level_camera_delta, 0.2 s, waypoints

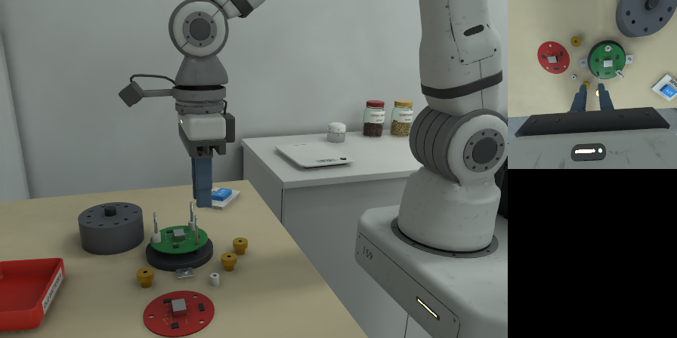R -72 229 559, -1 100 0, -28 0 96, 21. Base. Camera 343, 0 32 95, 100 -1 0

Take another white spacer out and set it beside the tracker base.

R480510560501499500500 B500500500
